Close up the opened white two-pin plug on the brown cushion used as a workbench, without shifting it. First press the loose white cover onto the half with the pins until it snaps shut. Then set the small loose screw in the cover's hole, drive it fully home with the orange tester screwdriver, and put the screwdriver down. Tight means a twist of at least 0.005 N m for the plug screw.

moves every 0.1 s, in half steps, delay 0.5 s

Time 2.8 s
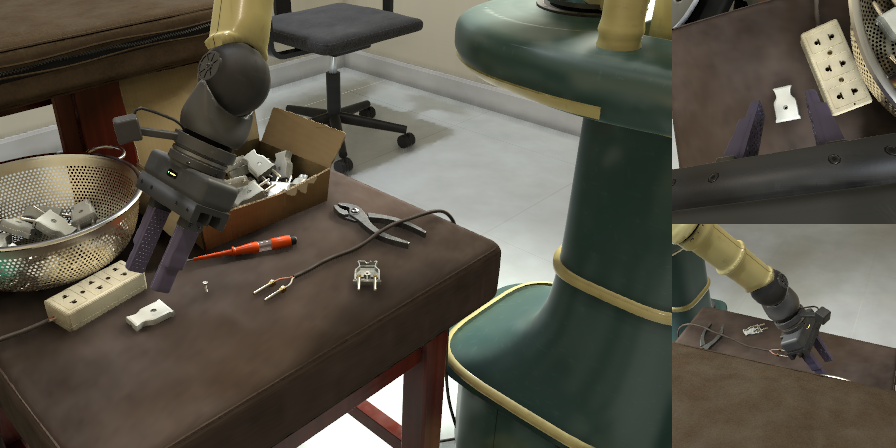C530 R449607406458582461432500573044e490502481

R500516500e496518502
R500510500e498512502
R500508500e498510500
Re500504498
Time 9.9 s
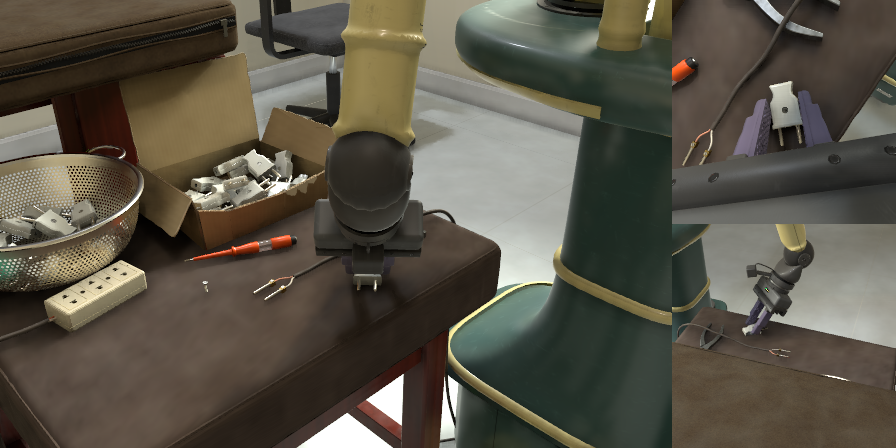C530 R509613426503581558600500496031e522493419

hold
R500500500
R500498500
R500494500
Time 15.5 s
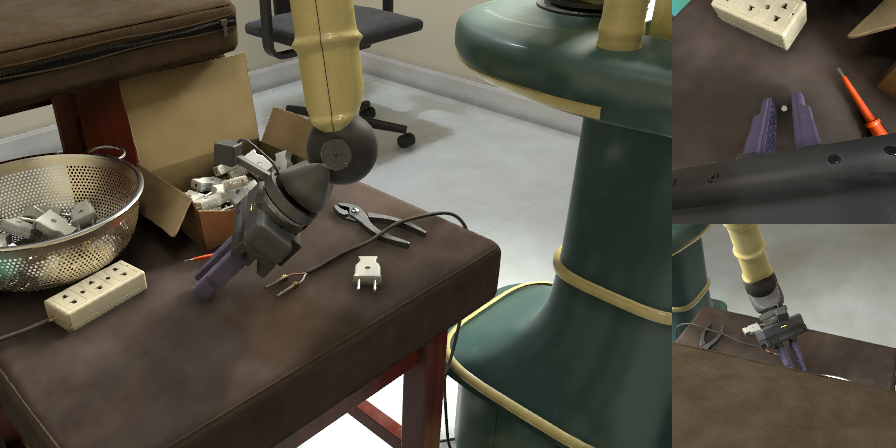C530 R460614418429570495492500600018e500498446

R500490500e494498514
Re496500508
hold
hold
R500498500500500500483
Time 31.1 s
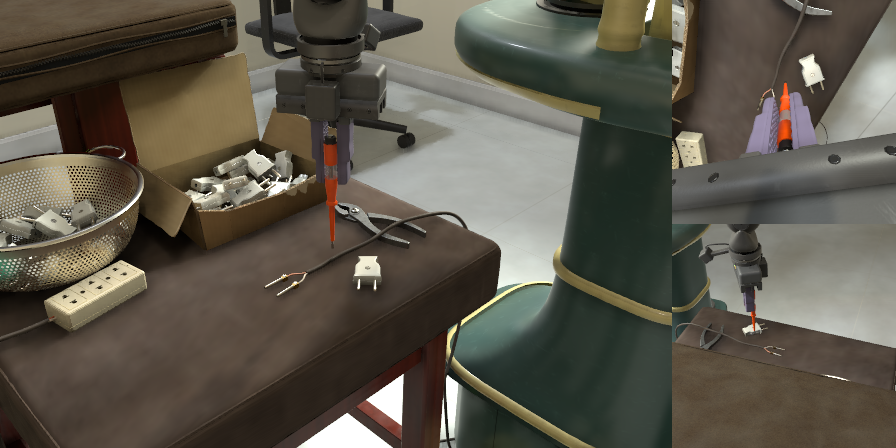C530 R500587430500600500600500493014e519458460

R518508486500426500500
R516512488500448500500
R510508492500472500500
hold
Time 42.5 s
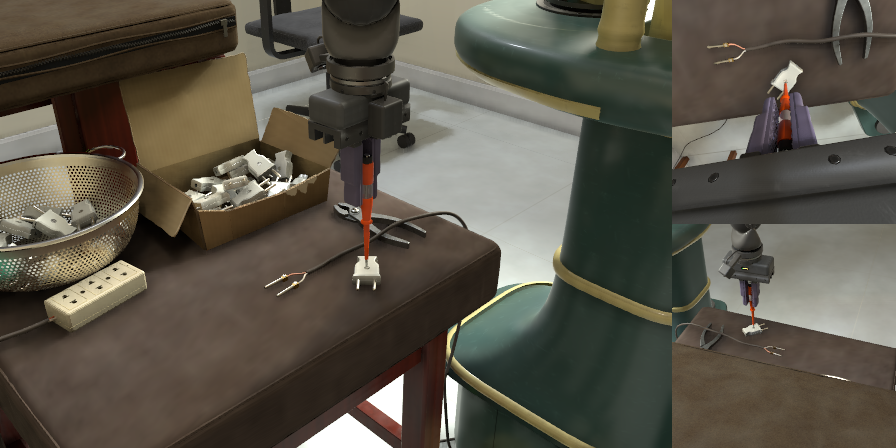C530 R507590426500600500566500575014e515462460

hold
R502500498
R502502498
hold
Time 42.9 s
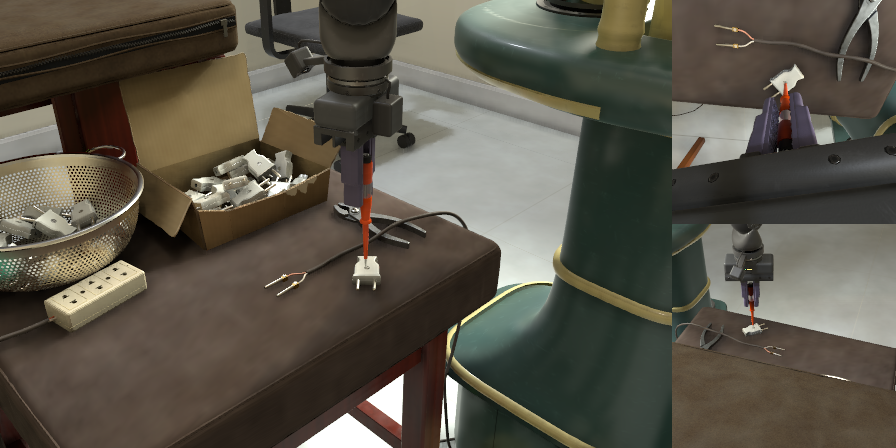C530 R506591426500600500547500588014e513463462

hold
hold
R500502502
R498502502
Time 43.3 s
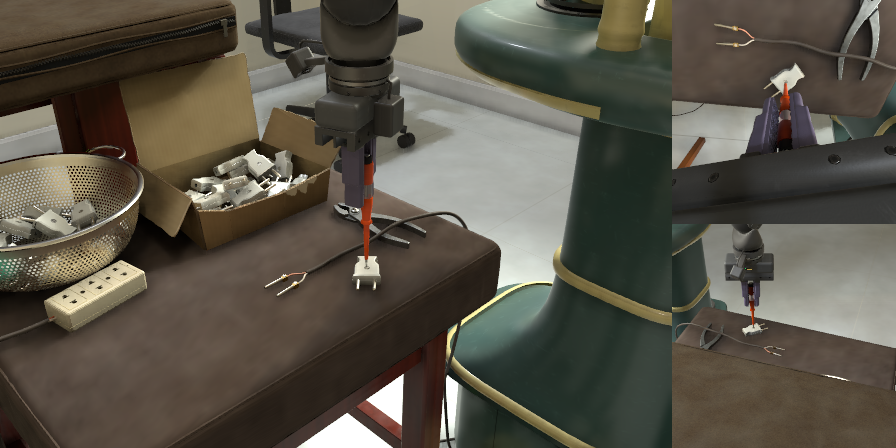C530 R507591425500600500547500588014e513463462

hold
R498502502
hold
hold
R500502500
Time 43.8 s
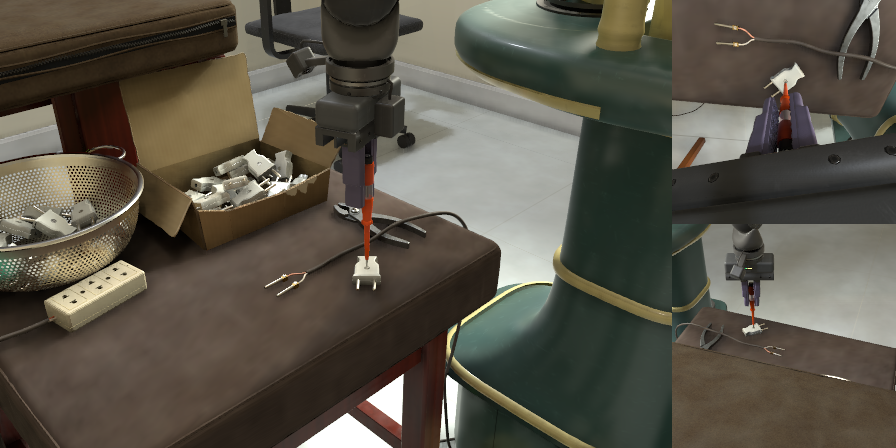C530 R507591425500600500547500588014e513463462

R502502500
R502502498
hold
hold
R500504500
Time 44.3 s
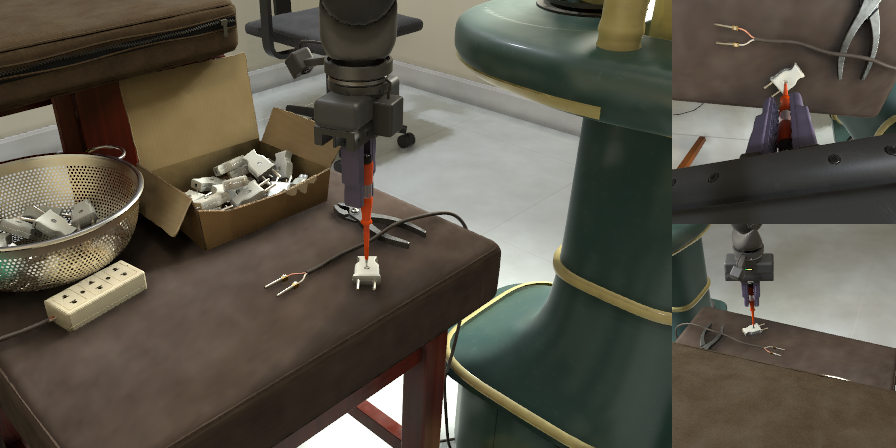C530 R507591425501600500547500588014e513463462

hold
R500506500
hold
hold
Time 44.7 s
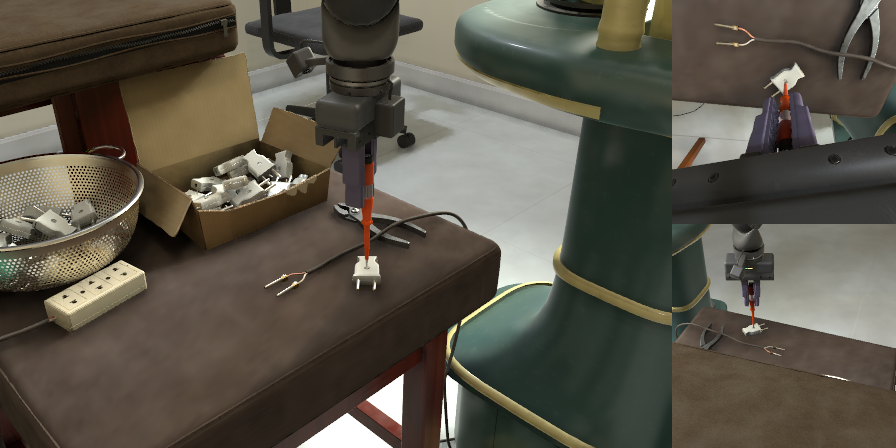C530 R507591425500600500547500588014e514463461

R500502500
R500496502500506500500
R502498502500532500500
R504500500500556500500
R502500500500542500500
R500500500500516500500
R500502502
hold
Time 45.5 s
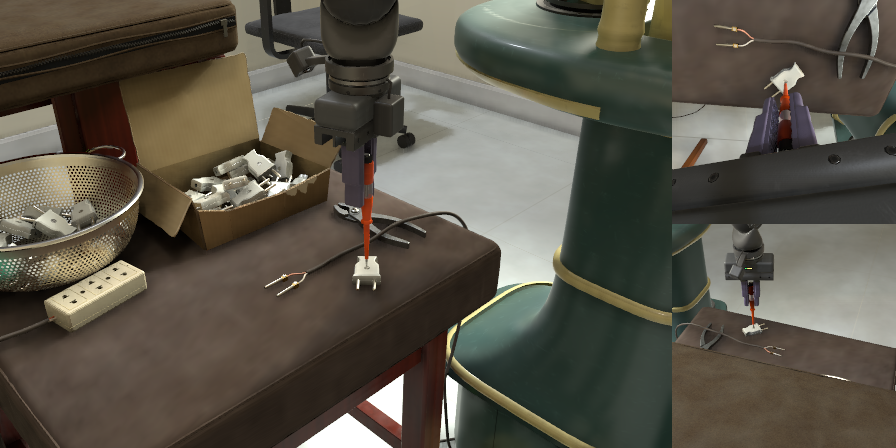C530 R507591426500600500556500583014e514462461

R498500502
R498500504
hold
R500502502
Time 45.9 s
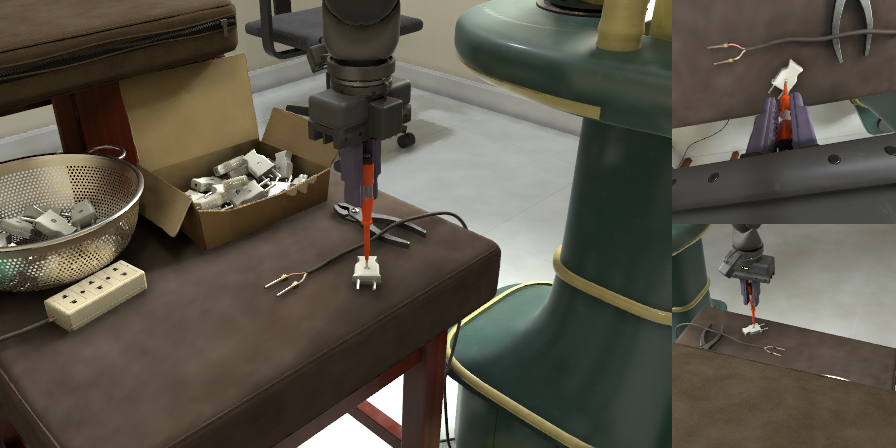C530 R507591426500600500571500571014e516461459

hold
hold
R500502498
R502502498
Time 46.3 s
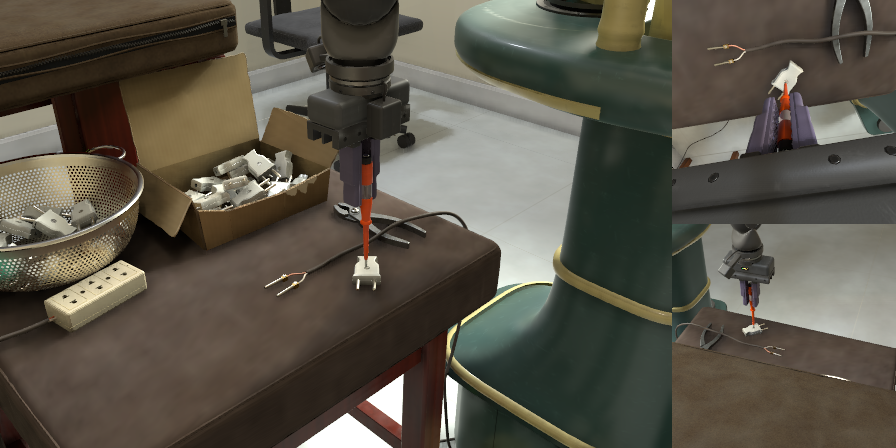C530 R507591426500600500571500571014e516461459

R502502496
hold
hold
R500502500
hold
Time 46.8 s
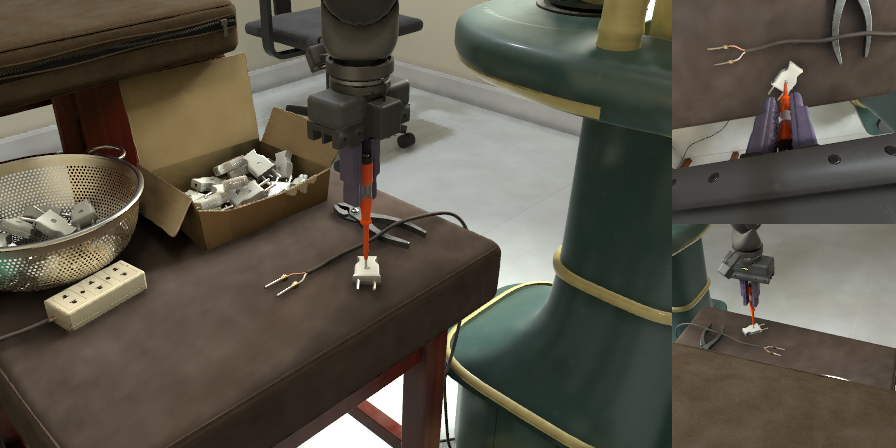C530 R507591426500600501571499571014e516461459

R500502502
R498502502
hold
hold
R500504500
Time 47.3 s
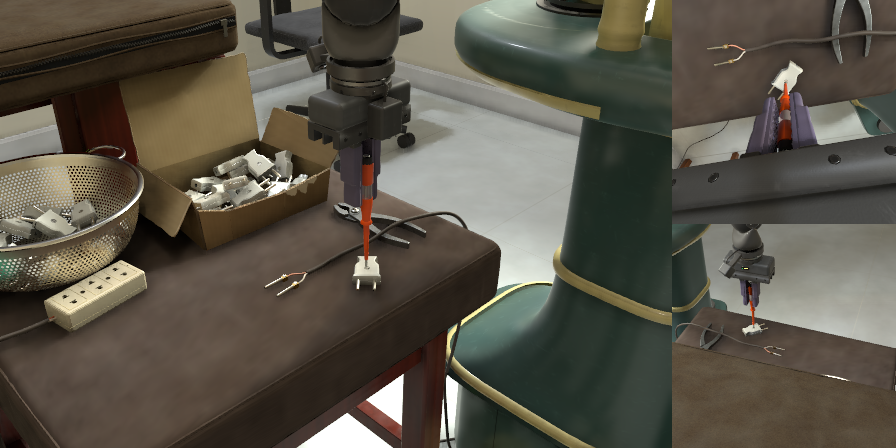C530 R507591426500600501571499571014e516461459

hold
R500506500
hold
hold
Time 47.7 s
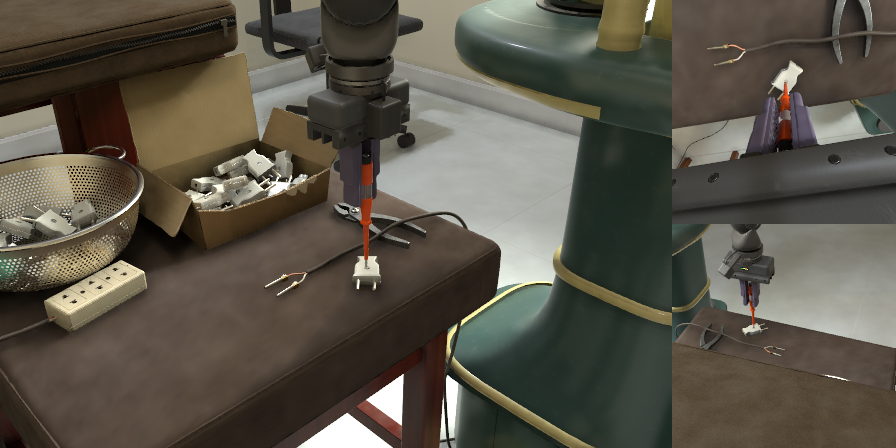C530 R507591426501600500571500571014e515462460

R500502500
R500496500500494500500
R498498500500468500500
R496500498500444502500
R496502498500458500500
R500500498500484500500
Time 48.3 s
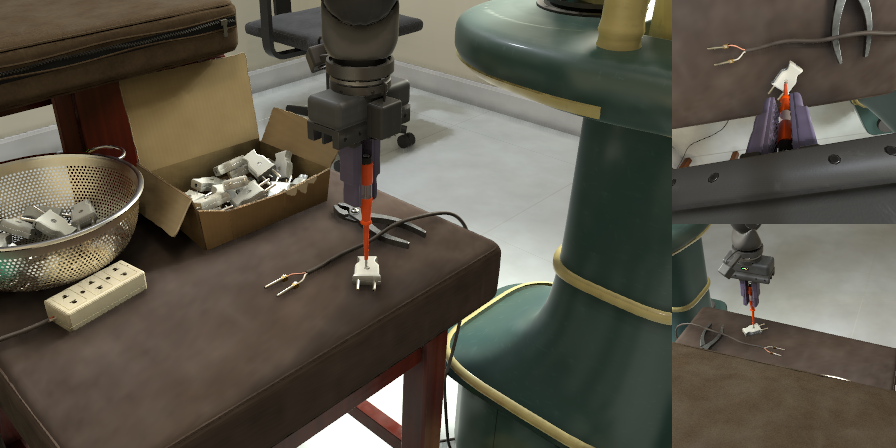C530 R507591426500600500571500571014e515461459

hold
R502500498
R502500498
hold
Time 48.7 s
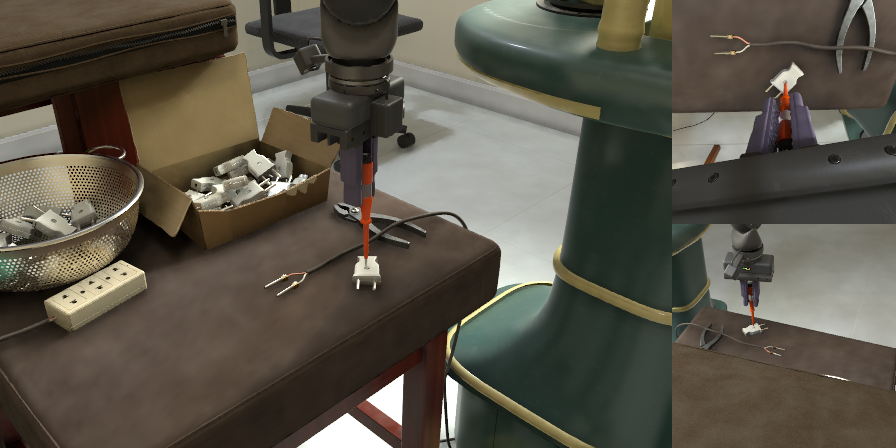C530 R506591426500600500549500587014e513463462

R504502498
hold
R502502500
hold
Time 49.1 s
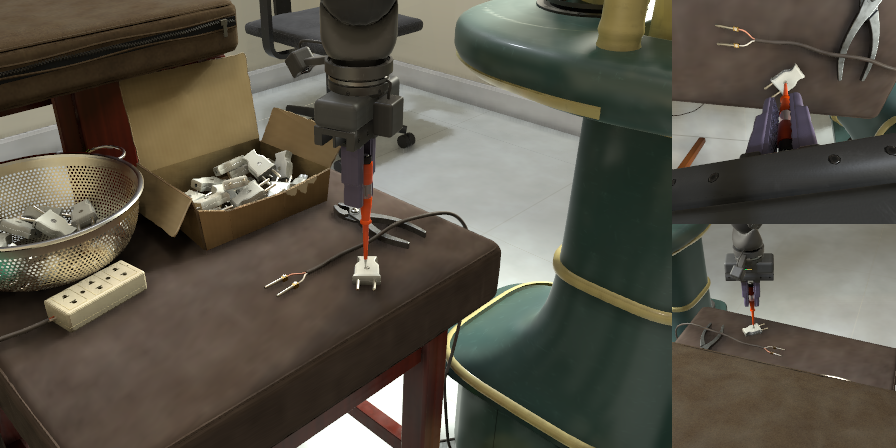C530 R507591425500600500547500588014e513463462

R498502502
hold
R498502502
R498502504
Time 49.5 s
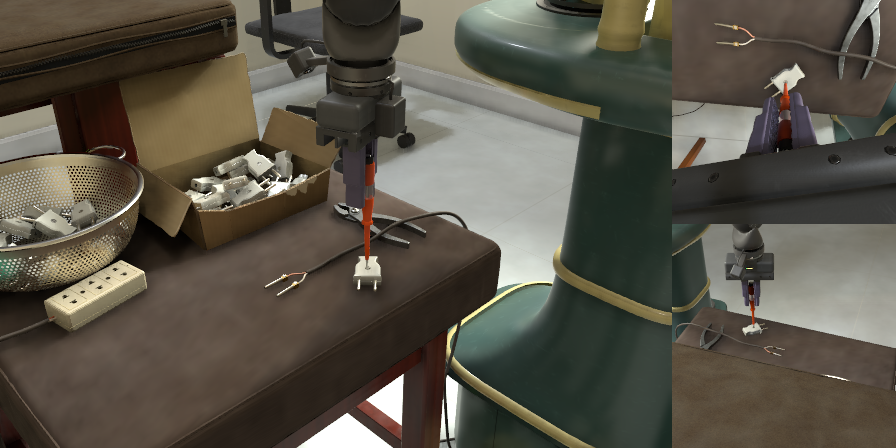C530 R507591425500600500547500588014e514463461

R498502502
R500502500
hold
R502502498
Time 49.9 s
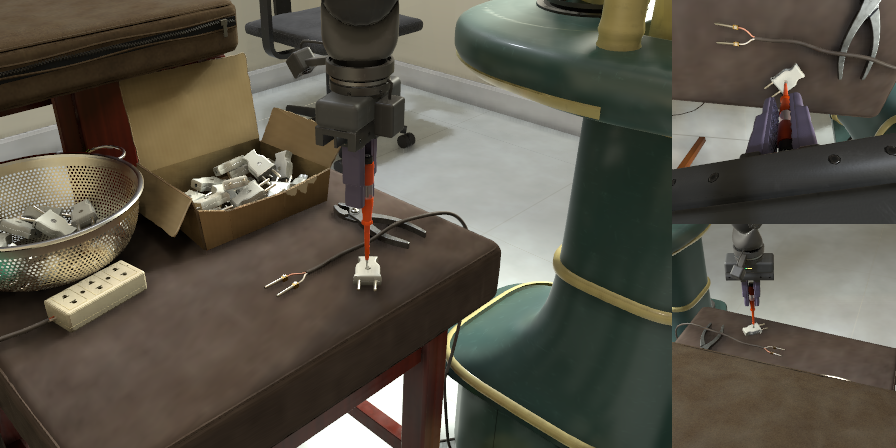C530 R507591425500600500547500588014e513463462

hold
R502502498
R502504500
hold
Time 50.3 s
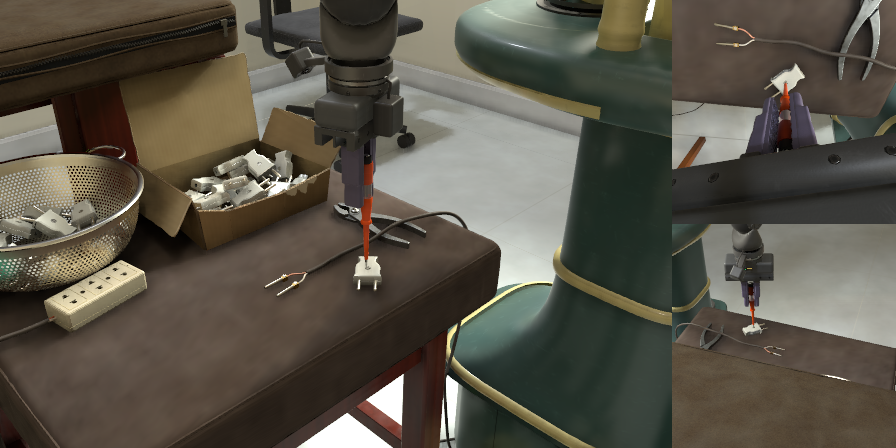C530 R507591425500600500547500588014e513463462

R500506500
hold
hold
R500502500
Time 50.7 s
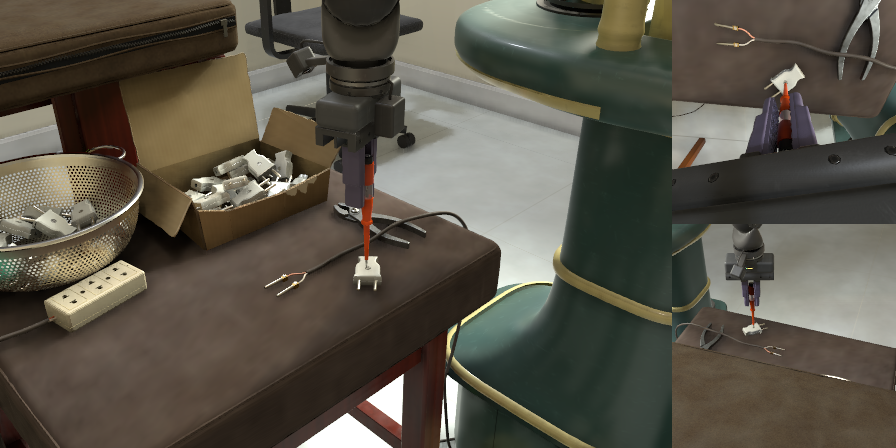C530 R507591425500600500547500588014e514463461

R502496500500506500500
R504498500500538500500
R506500502500568500500
R504500500500550500500
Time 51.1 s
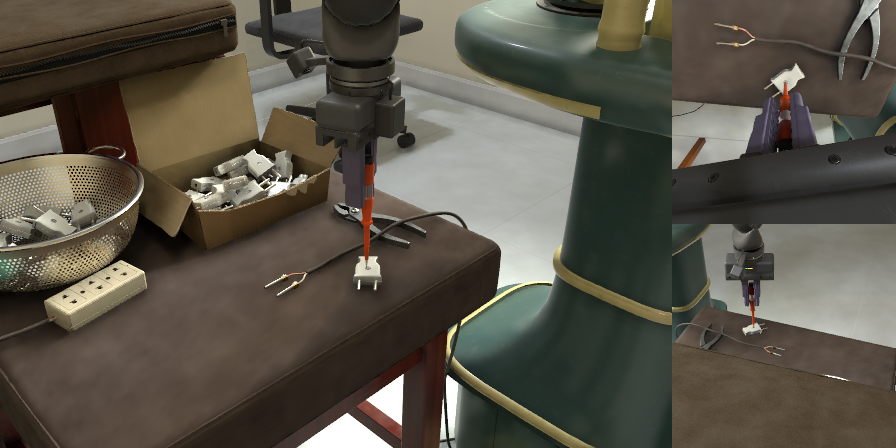C530 R507591425500600500547500588014e514463461

R502500500
R500502502500502500500
hold
R498500502
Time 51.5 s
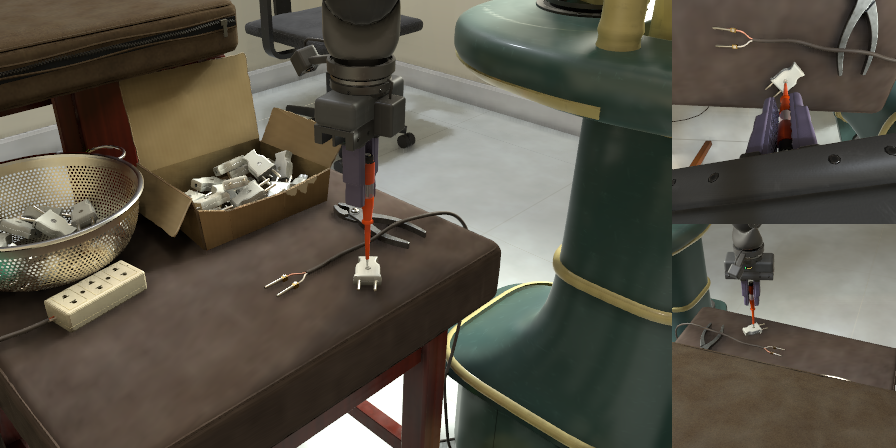C530 R507591425500600500563500578014e516461459

hold
R498502502
hold
hold
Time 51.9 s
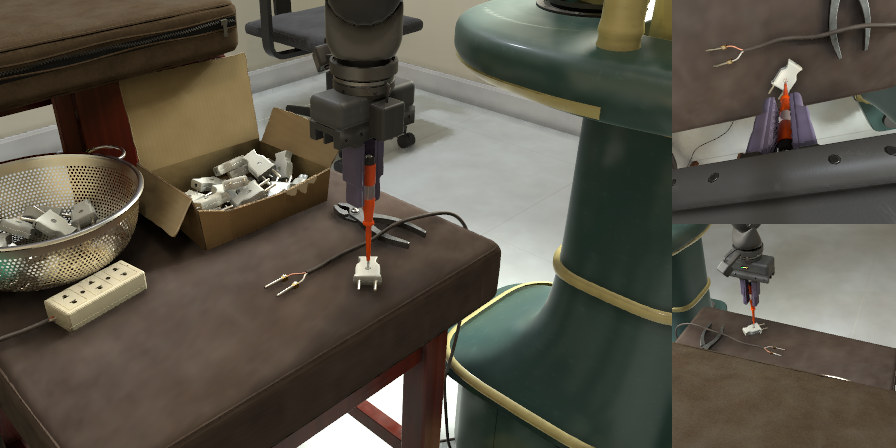C530 R508591425500600500574500567014e517461458

hold
R500502500
R502502498
hold
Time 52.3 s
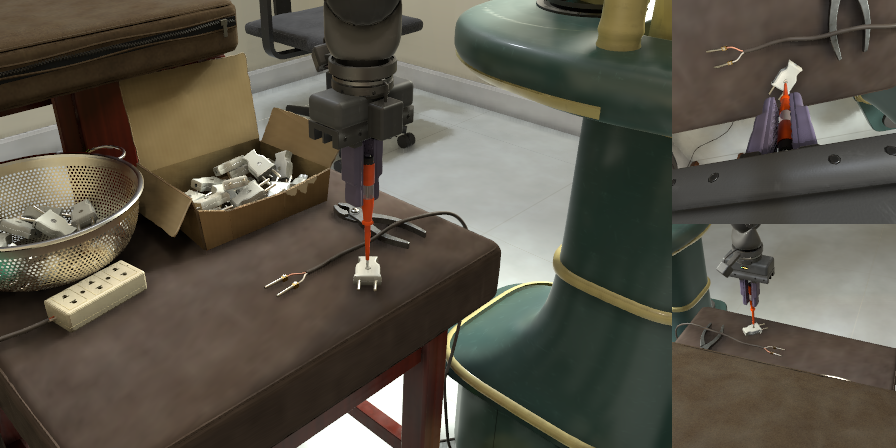C530 R507591426500600500574500567014e516461458

R502502498
hold
R500502500
hold
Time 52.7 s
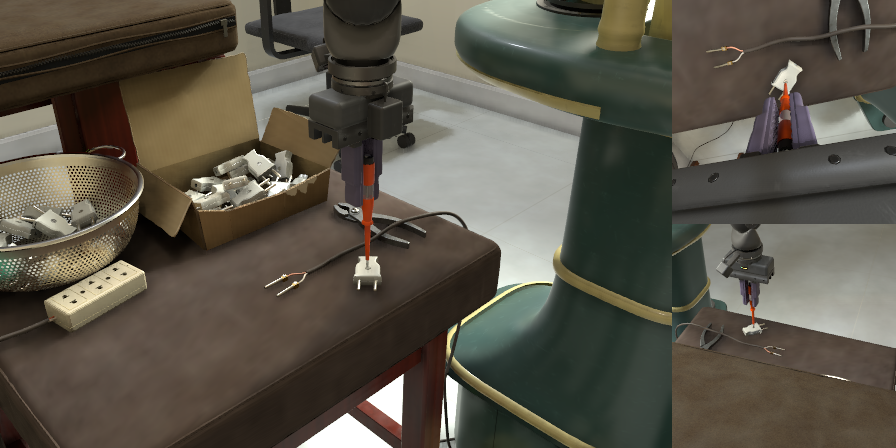C530 R507591426500600500574500567014e516461458

R498502502
hold
R498502504
R500504502
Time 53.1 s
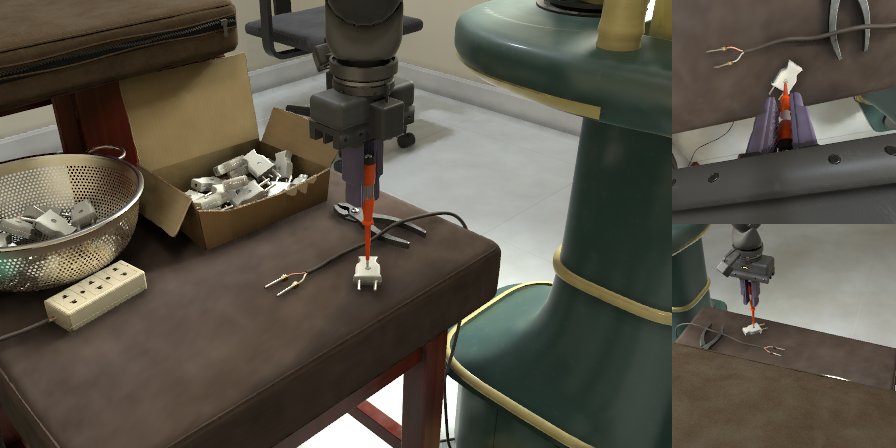C530 R508591426500600501574500567014e517461458

hold
hold
R500506500
hold
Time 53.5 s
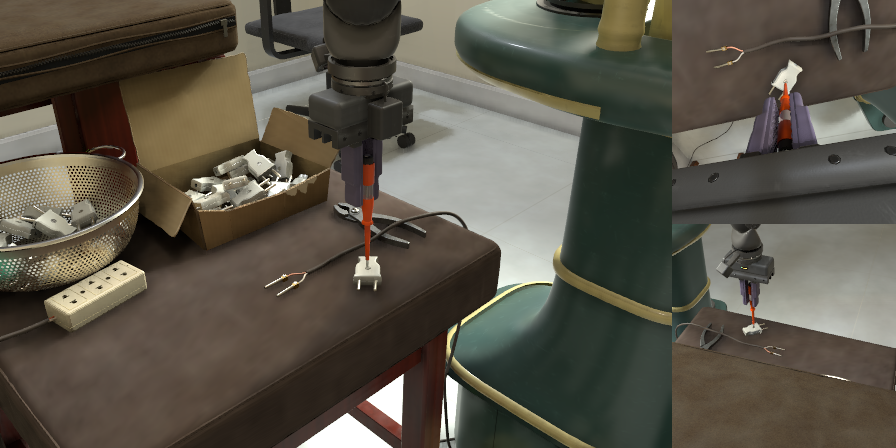C530 R507591426500600500574500567014e516461459

hold
R500502500
R500496500500496500500
R498498500500472500500
R498500498500450500500
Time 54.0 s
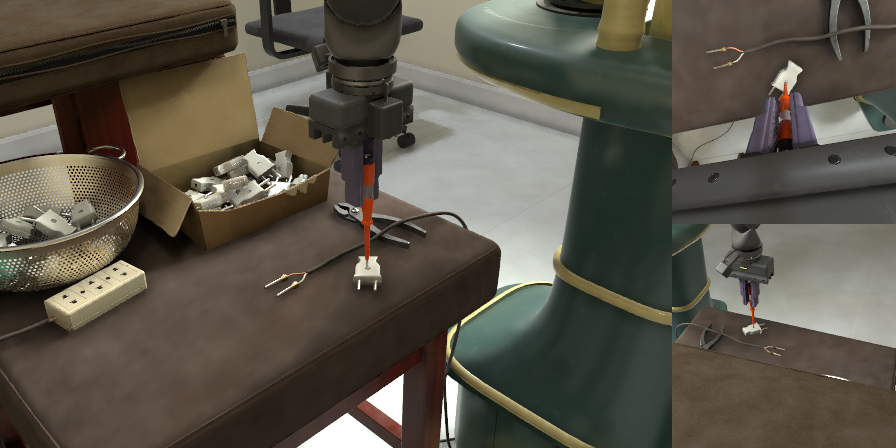C530 R507591426500600500574500567014e516461458

R498502498500462500500
hold
hold
R502500498
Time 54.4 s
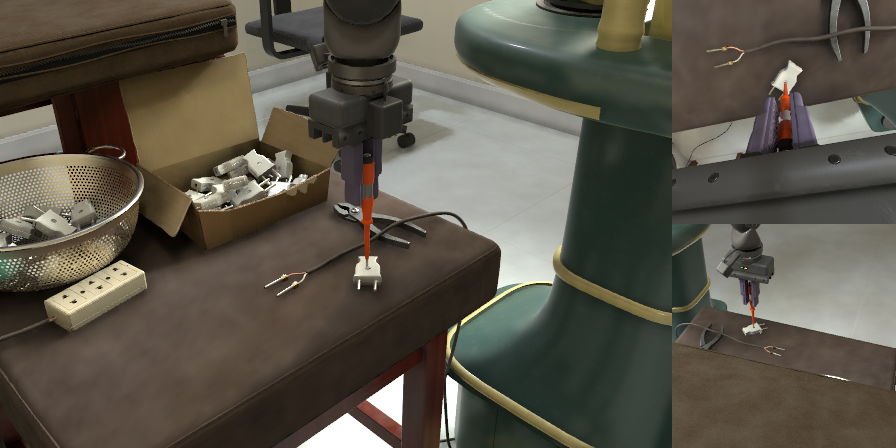C530 R507590426500600500568500573014e516461460

hold
R502500498
R502502498
hold
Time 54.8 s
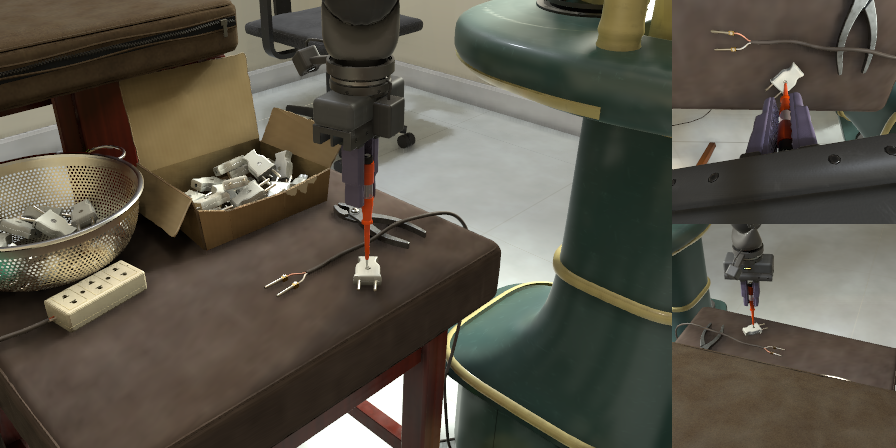C530 R507591426500600500555500584014e514462461

hold
hold
R500502502
R498502502
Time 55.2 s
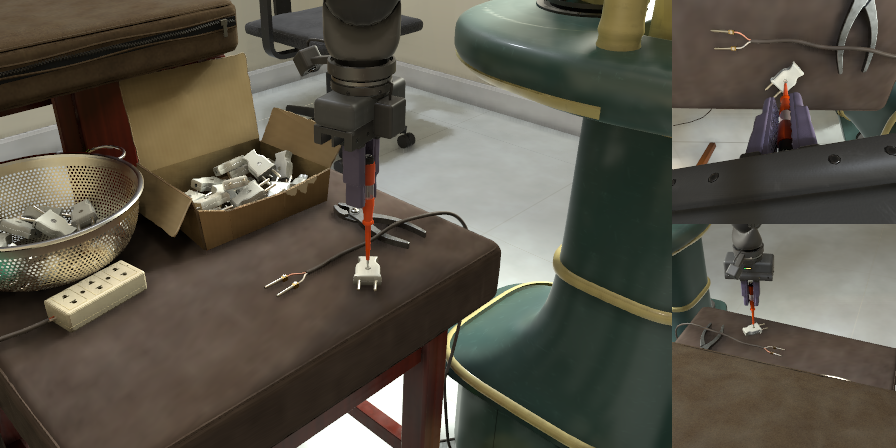C530 R507591425500600500555500584014e514462460

R498502502
R498502502
hold
R500502500
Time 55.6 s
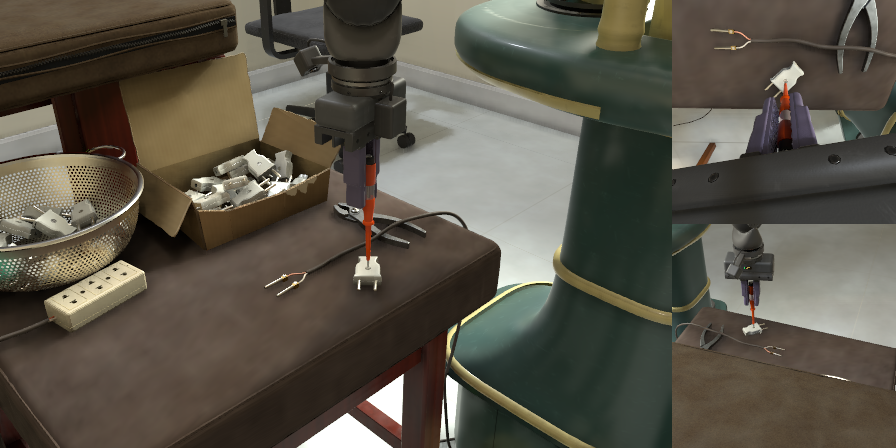C530 R507591425500600500555500584014e514462460

hold
R502502500
R502502498
hold
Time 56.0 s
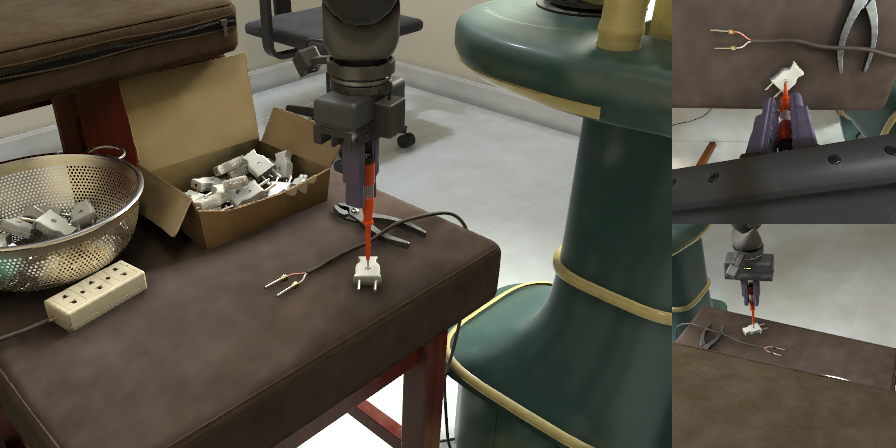C530 R507591425500600500555500584014e514462461

hold
R500504500
R500506502
hold
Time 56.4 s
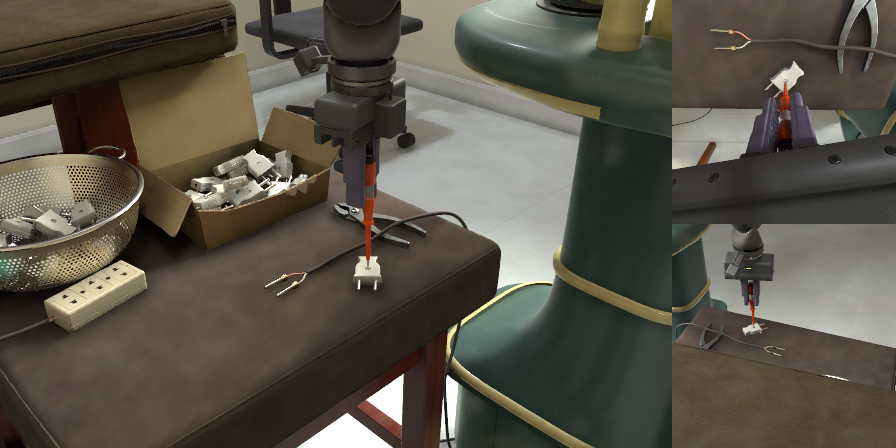C530 R507591425500600500555500584014e514462460

hold
R500506500
hold
R500502500
R500496500500496500500
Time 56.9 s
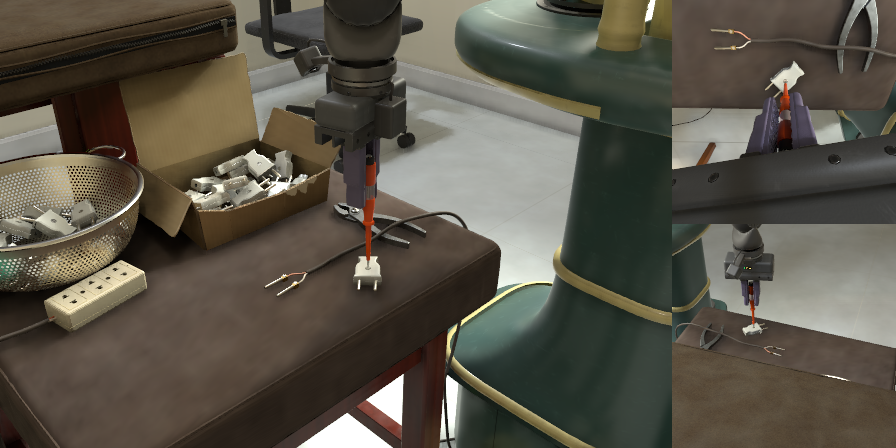C530 R507591425500600500555500584014e514462461

R500498498500476500500
R502500496500458500500
R500502496500470500500
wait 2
R498500502
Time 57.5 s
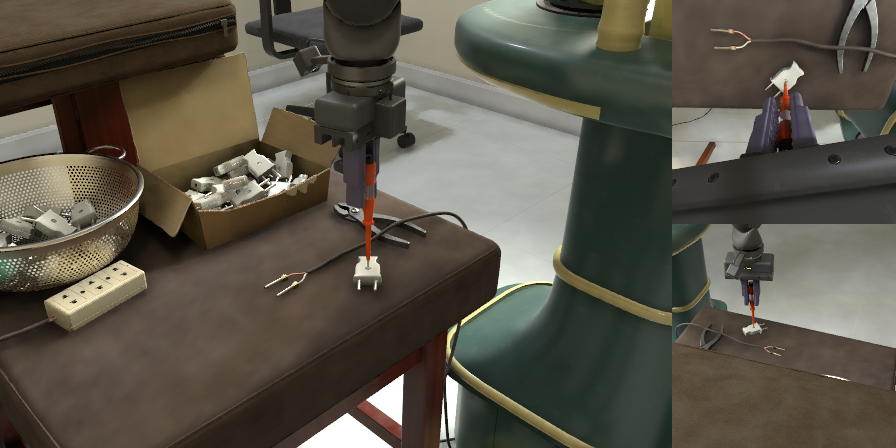C530 R507590425500600500552500586014e514462461

hold
R498500502
R498502502
R498502502
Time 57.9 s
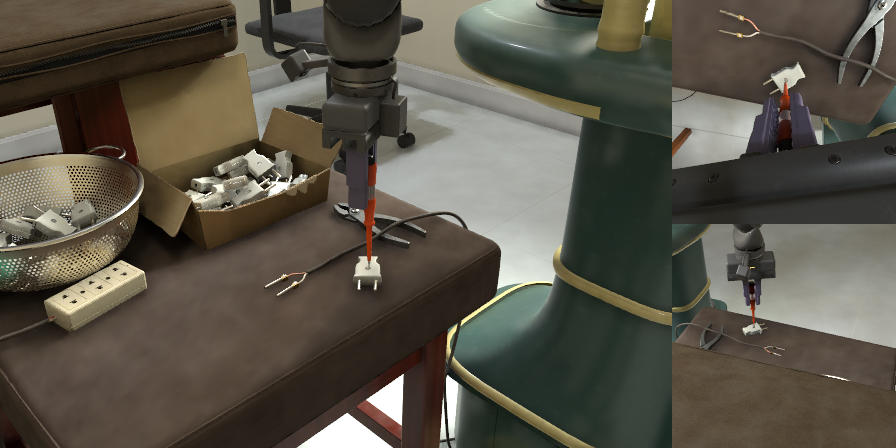C530 R507591424500600500536500593014e513463462

hold
R500502500
hold
R502502500
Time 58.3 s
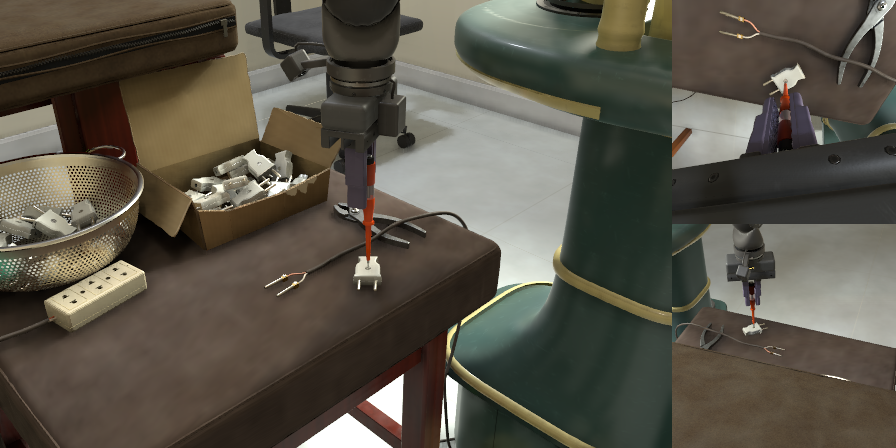C530 R507591425500600500536500593014e512463463

R502502500
R502502498
hold
R500502500
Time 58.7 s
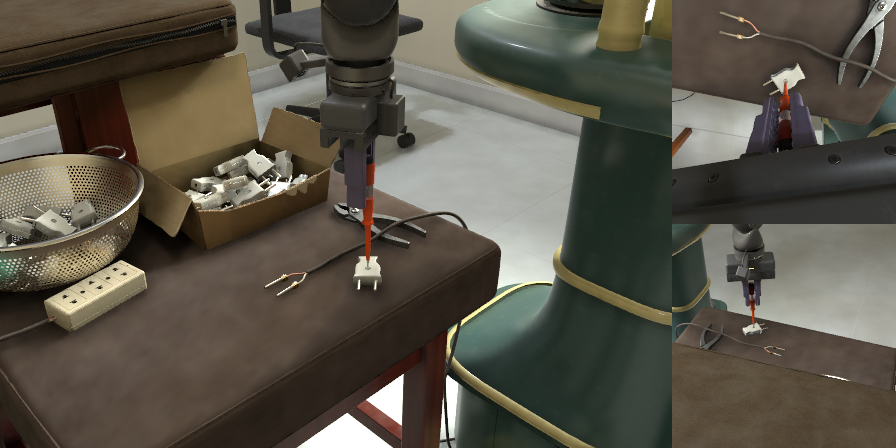C530 R507591425500600500536500593014e512463463

hold
R500502502
R498502502
hold
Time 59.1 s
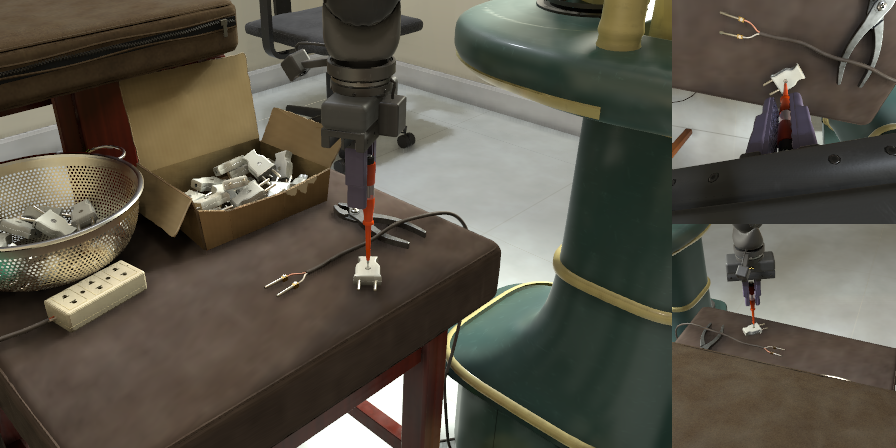C530 R507591425500600500536500593014e513463462

hold
R500504500
hold
R500506500
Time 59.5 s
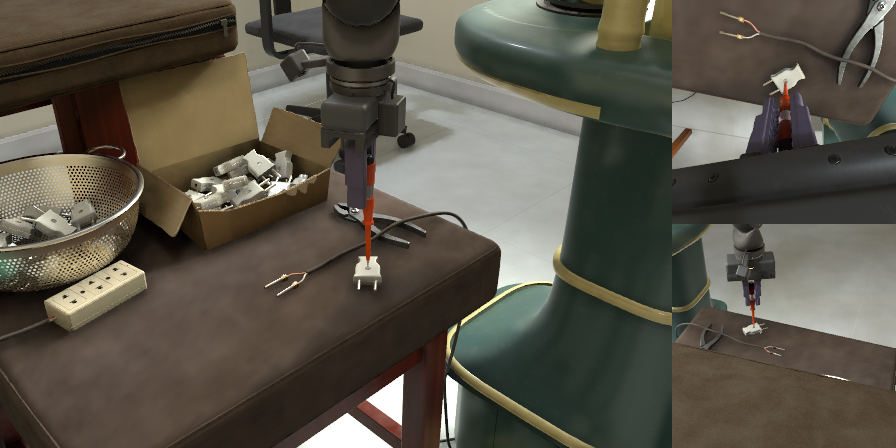C530 R507591425500600500536500593014e512463463

hold
hold
R500502502
R500496502500504500500
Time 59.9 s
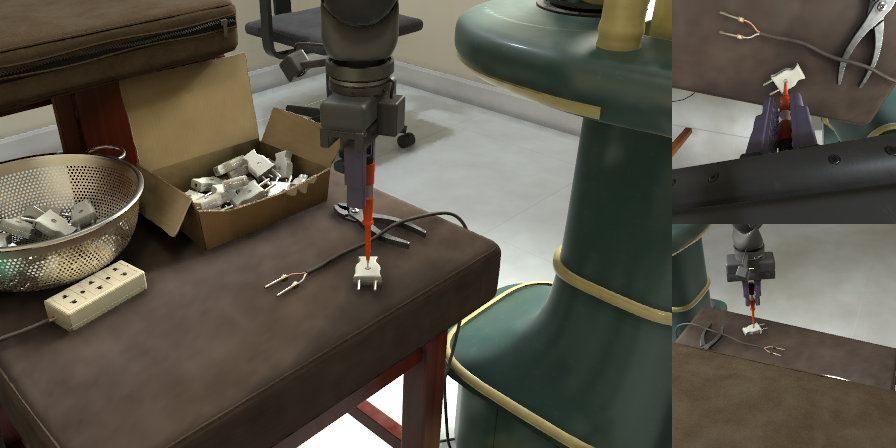C530 R507591425500600500536500593014e512463463

R500496502500528500500
R502498504500552500500
R502500506500564500500
R502500506500562500500
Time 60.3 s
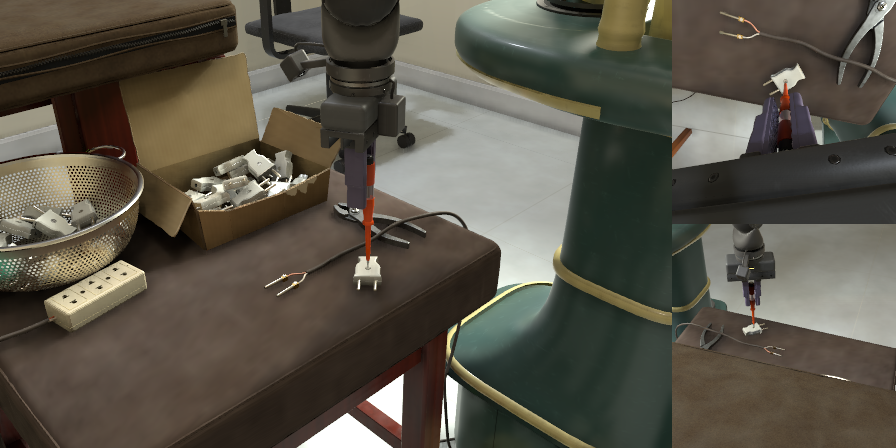C530 R507591425500600500536500593014e512463463

R502502502500538500500
hold
hold
R500500498500500500500
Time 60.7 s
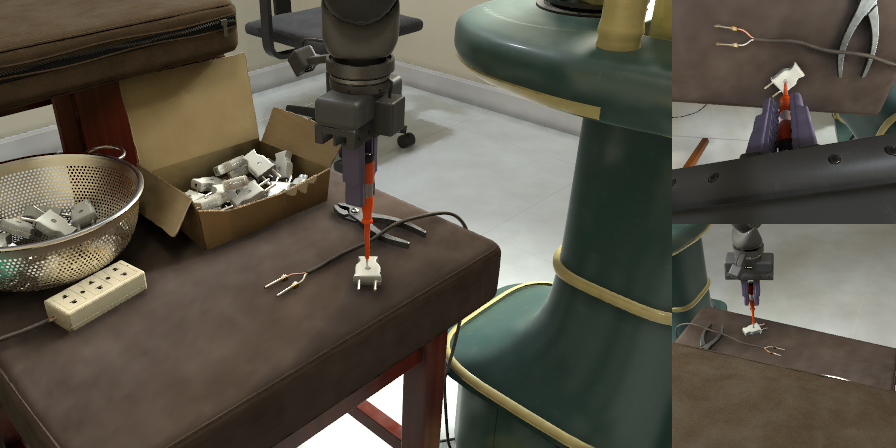C530 R507591426500600500559500580014e515461460

hold
R502500498
R502500498
R502502498
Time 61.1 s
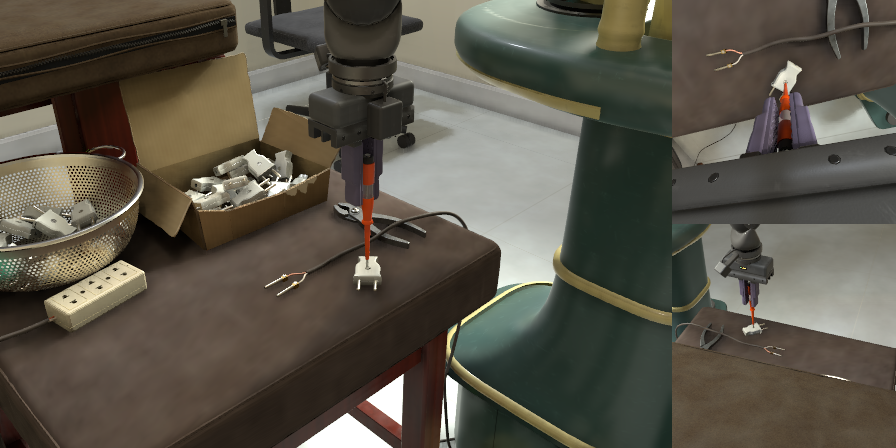C530 R507591426500600500576500564014e516461458

hold
R500502500
R498502502
hold
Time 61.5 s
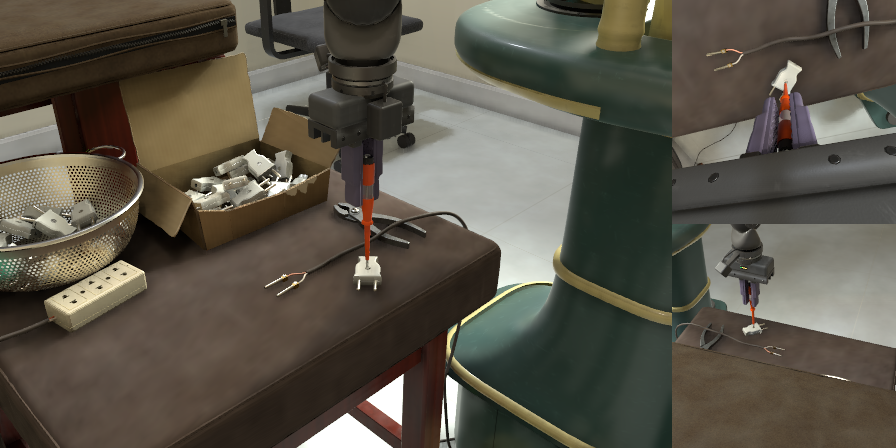C530 R508591426500600500577500564014e517461458

R498502502
R498502504
R498502502
R500502500
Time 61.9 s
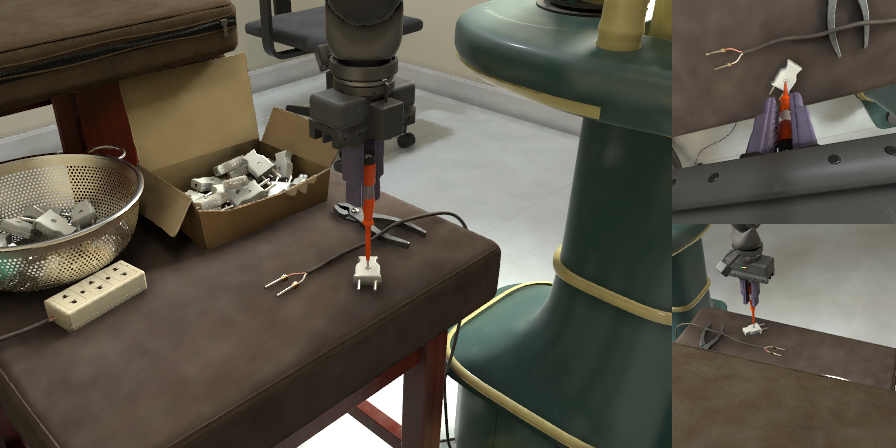C530 R508591426500600500576500564014e516461458

hold
R502502498
hold
R502502498
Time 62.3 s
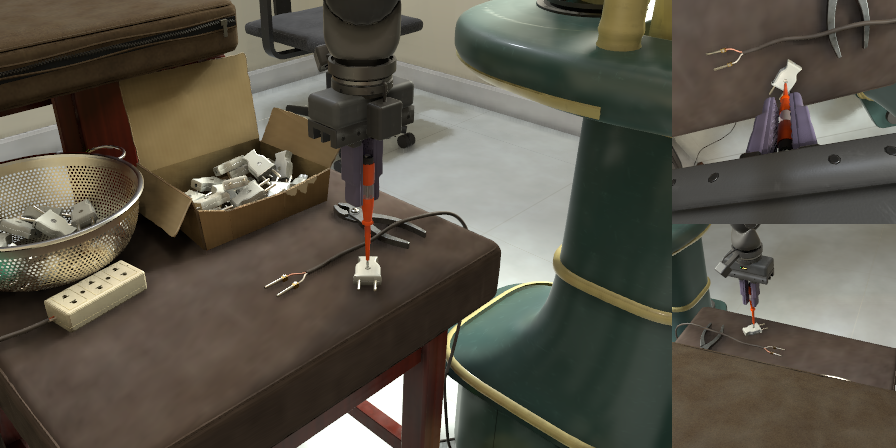C530 R507591426500600500577500564014e516461459

hold
R500504500
hold
R500506500
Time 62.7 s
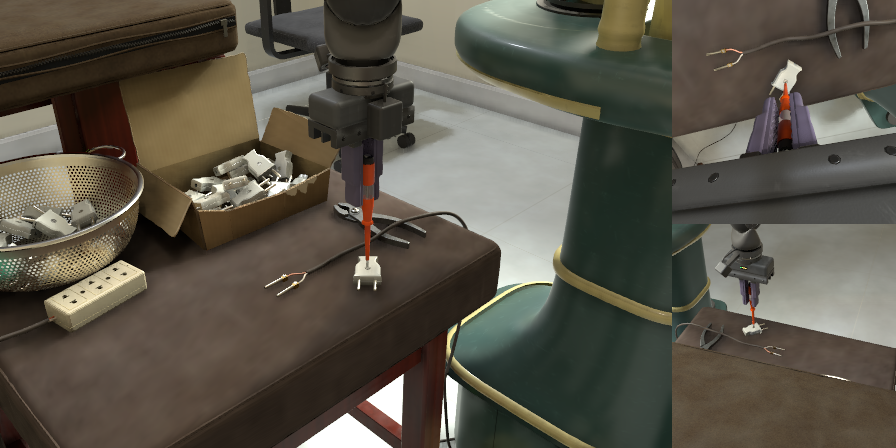C530 R508591426500600500577500564014e517461458

hold
hold
R500502500
R500496500500496500500
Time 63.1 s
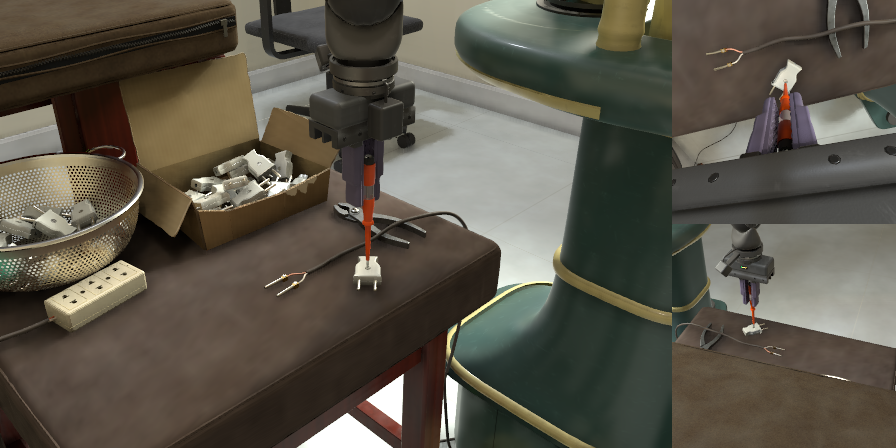C530 R508591426500600500576500564014e516461458

R500498498500478500500
R500500498500460500500
R500502500500470500500
hold
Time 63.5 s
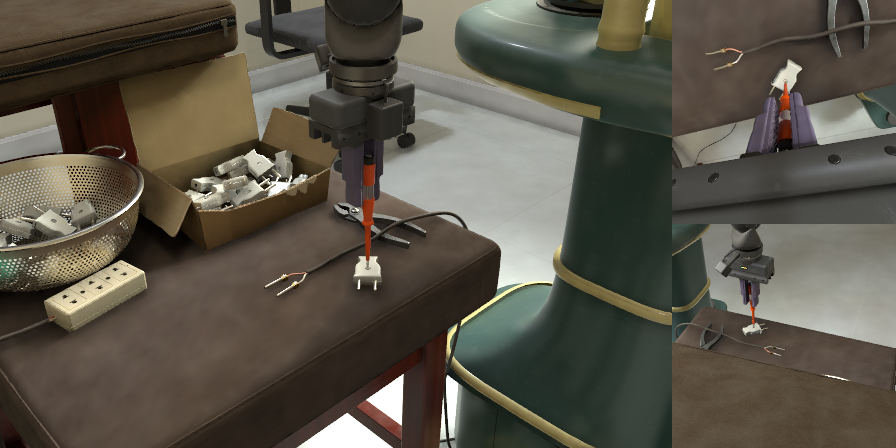C530 R508591426500600500576500564014e516461458

R500500500500498500500
R498500502
hold
R498500502
